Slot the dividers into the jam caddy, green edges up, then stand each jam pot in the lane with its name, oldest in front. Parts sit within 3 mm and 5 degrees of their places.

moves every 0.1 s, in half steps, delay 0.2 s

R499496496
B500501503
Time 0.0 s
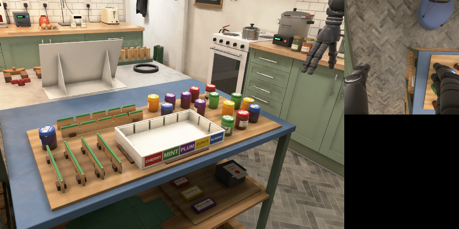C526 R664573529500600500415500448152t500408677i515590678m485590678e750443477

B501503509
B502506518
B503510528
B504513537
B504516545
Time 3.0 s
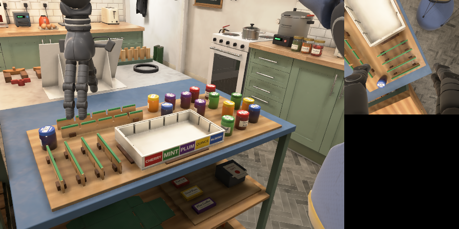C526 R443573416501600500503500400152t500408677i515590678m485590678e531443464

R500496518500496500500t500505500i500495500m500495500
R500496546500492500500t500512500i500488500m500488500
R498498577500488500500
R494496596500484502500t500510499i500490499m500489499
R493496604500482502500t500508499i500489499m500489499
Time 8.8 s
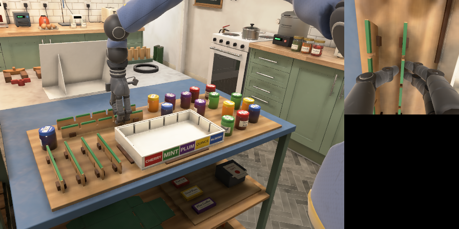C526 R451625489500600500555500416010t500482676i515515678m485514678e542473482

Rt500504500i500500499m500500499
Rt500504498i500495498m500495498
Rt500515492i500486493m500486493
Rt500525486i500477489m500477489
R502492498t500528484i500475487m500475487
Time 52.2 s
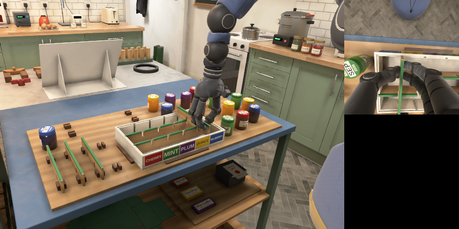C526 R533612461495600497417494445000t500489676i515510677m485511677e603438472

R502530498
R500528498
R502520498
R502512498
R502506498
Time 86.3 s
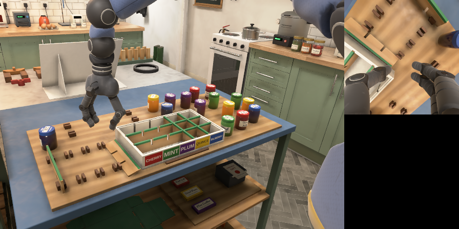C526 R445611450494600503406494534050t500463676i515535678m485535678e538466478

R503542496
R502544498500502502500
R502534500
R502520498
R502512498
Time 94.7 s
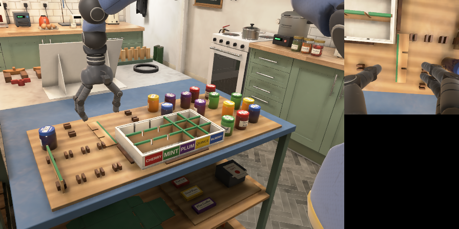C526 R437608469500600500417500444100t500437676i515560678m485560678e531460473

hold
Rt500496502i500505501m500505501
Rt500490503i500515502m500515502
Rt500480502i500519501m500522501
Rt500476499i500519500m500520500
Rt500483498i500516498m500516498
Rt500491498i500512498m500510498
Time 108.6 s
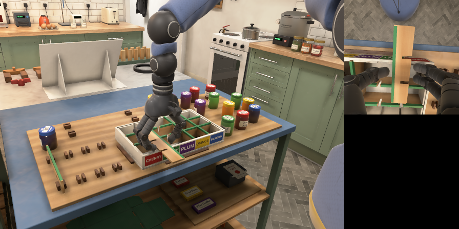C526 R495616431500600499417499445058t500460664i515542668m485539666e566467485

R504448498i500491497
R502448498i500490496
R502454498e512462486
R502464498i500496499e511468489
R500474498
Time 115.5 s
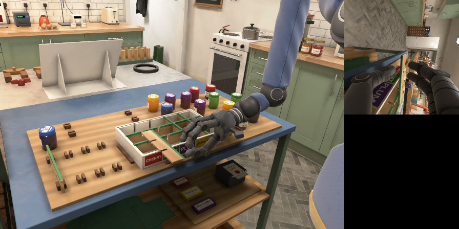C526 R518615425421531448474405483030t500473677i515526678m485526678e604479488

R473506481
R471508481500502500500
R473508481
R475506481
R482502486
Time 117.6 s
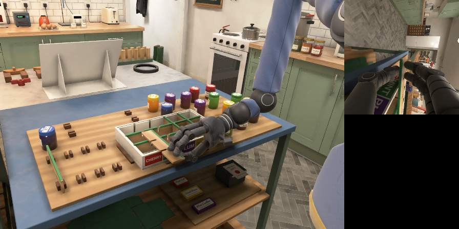C526 R509618419420531449474405484008t500485677i515515678m485517678e600486490

Rm500499500
Rt500512495i500491496m500492497
Rt500524488i500482492m500485493
Rt500532482i500476488m500478489
Rt500528484m500476489
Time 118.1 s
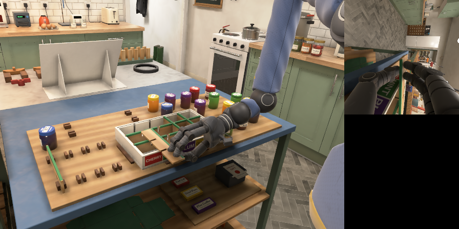C526 R509618419420531449474405484003t500488676i515512678m485514678e600486490

Rm500476488
R502500498500500500500t500526485
Rm500475488
hold
hold
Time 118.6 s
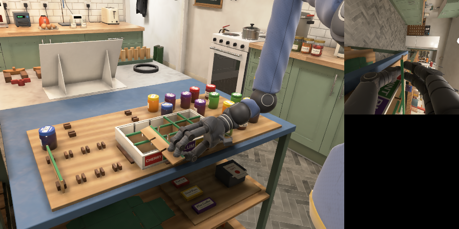C526 R509618419420530448475405483000t500491675i515512677m485514678e600486490

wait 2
R502496498
R502494498
R502492498
R502490500
R500484500
R500480498
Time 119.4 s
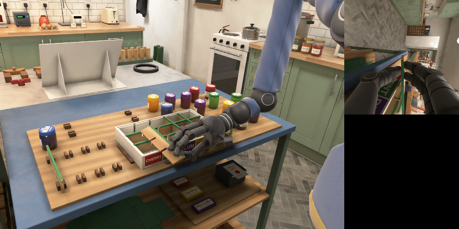C526 R509617419420531448474405484000t500491675i515512678m485514678e600485490

R500478498503500494500
R499476496508500487500
R501474496512500484500e532442480
R501474496514500482500t500525486i500476488
R500476498513498478500
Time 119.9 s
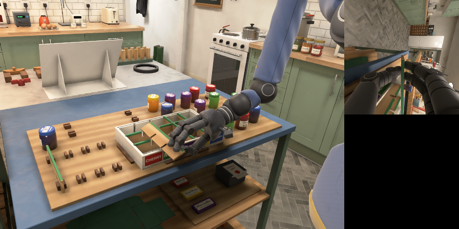C526 R508612419422537450468407480000t500491675i515512678m485514678e604477488

R500476498513498478500
R500476498515500476500
R500476500517500476500
R500478502517500476500
R501478504517500474500
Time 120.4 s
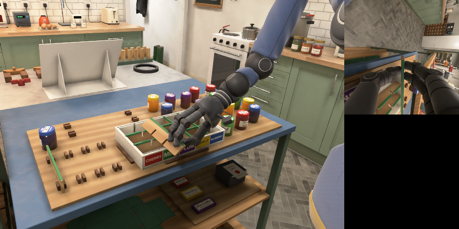C526 R509606419433561457449421467000t500491675i515512678m485514678e610455479

R499480510517498474500
R498482514519498473500
R496486519519500473500
R497488521519500473500
R495492523517500474500t500524487m500475487
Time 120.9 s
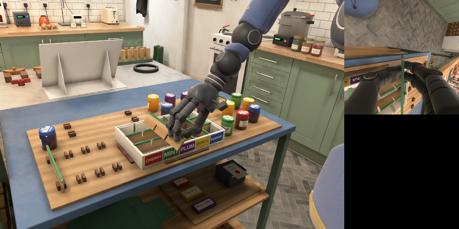C526 R509603423449579467434439457000t500491675i515512678m485514678e608442473

R495494525517500474500
R493496527517500474500
R493498527517500476500
R493500525517500478500
R495500525515500478500
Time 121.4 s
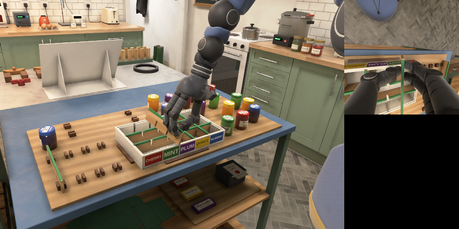C526 R508602430470593480422464449000t500491675i515512678m485514678e596433469

R495502525513500478500
R495504525514500480500
R497506521514500482500
R496504519512500484500
R498504516
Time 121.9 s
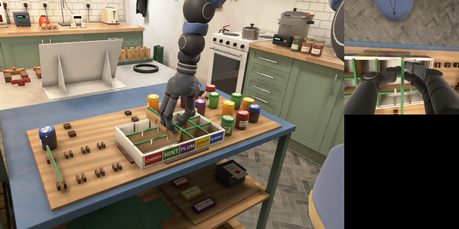C526 R506604438489599493417487446000t500491675i515512678m485514678e580431469

R500504514
R501502510
R502500504
R502500500
hold
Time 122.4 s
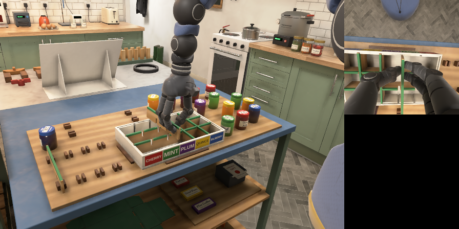C526 R506605442495600497416494446000t500491675i515512678m485514678e573432469

hold
R502498498
hold
Rt500523488i500475488m500474486
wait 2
R502498500502506498500
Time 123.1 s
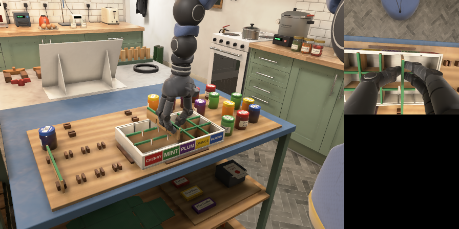C526 R506606442495600497416494446000t500491675i515512678m485514678e573433469

R502500502501510494500
R502506502
R502512500
R504512498
R503508496
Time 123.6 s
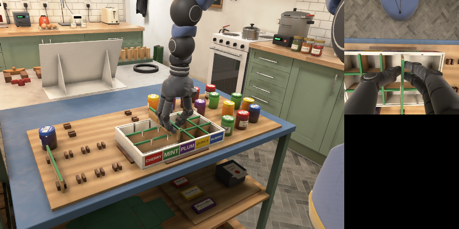C526 R506607443497600497414496449000t500491675i515512678m485513677e571434470

R500504498
R498502502
R500502502
R504500501
R502500498
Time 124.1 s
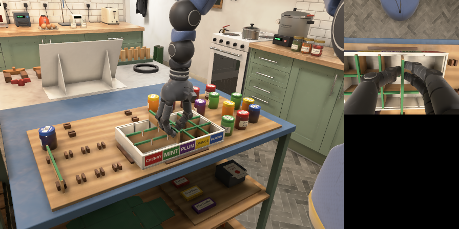C526 R506610443497600497414496449000t500491675i515512678m485513677e570436471

R499500492
R499504494
R502506500
R504504499
R504500499
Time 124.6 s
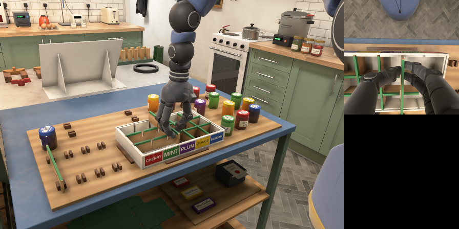C526 R506611443497600497414496449000t500491675i515512678m485513677e569438472

R502498498t500523489i500475487m500474486
hold
hold
hold
R502510498
R502522498
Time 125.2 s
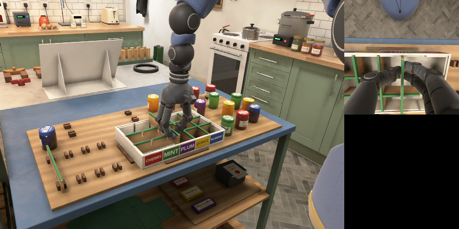C526 R506612443497600497414496449000t500491675i515512678m485513677e569439473

R502530498
R504530498
R504522498
R501512496
R501504496
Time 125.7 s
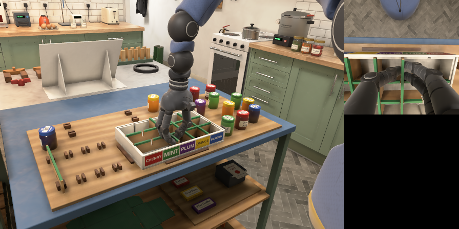C526 R506619443497600497414496449000t500491675i515512678m485513677e567446476

R502500498
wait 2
R502502498t500511495i500487494m500486493
Rt500499500i500499500m500499500
Rt500498500i500501500m500501500
R502498500t500498500i500503500m500503500
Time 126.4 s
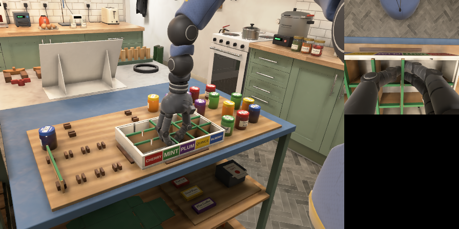C526 R506620443497600497414496449000t500490675i515512678m485513677e567447477

R504478499t500498500i500504500m500504500
R499456496t500491500i500508500m500509500e508462481
R484446484t500486500i500511500m500512500e499464480
R464450472t500488501m500508501e486482488
R440470459e462510501
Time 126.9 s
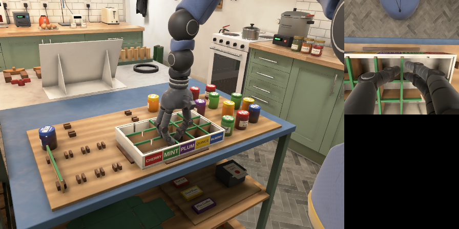C526 R505615442497600498414496449013t500483676i515518678m485520677e568443475

R423488451500498500500e439536508
R421498448500498498500t500499500e440558520
R429498451t500499500e443552513
R434496454
R436494454502498502500
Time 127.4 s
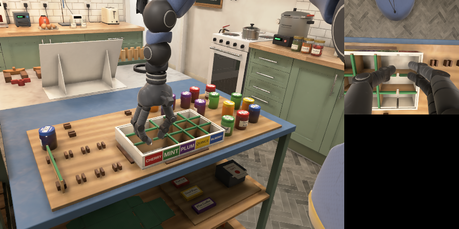C526 R487610431499600498414498448030t500474677i515526678m485526678e556446475

R431494452
R427496449500498500500
R421498448e406494456
R414498444500498500500e408504459
R414496442e414510459
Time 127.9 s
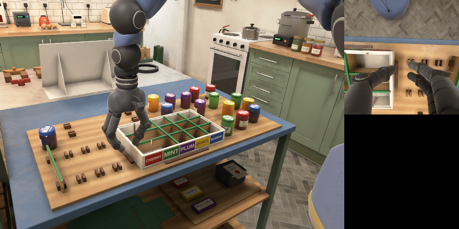C526 R468610419499600499415499447030t500473677i515526678m485526678e535449469

R414496442e415506448
R412496441500498502500e414500440
R414496442
R416496444500498500500
R429496453
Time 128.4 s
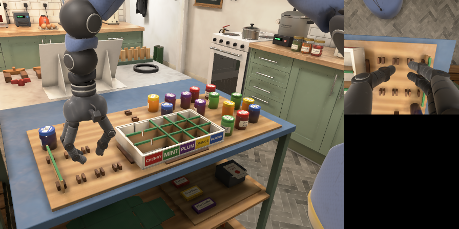C526 R441610402500600500416500446030t500473677i515526678m485526678e504447450

R445498463e456518471
R467498476e475528495
R482500486e489532509
R493500493e495526511
hold
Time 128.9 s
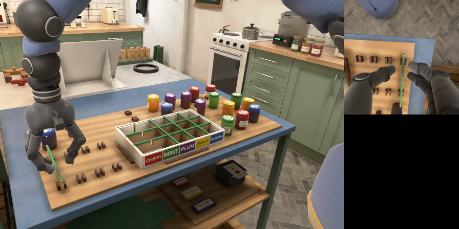C526 R427610394500600500416500446030t500473677i515526678m485526678e494451443

hold
hold
hold
hold
R504496501
hold
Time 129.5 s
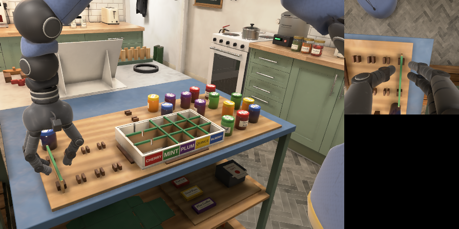C526 R427611393500600500416500446030t500473677i515526678m485526678e494452443

hold
hold
R502510498t500505500i500495500m500494500
R502522500
R502532500500498500500t500505500i500495500m500494500
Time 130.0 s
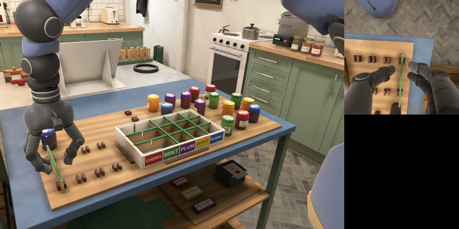C526 R427610394500600500416500446030t500473677i515526678m485526678e494452444

R502536500t500505500i500495500m500494500
R502532500t500505500i500495500m500494500
R502526500t500505500i500495500m500494500
R502516498t500505500i500495500m500494500
R502508498t500505500i500495500m500494500
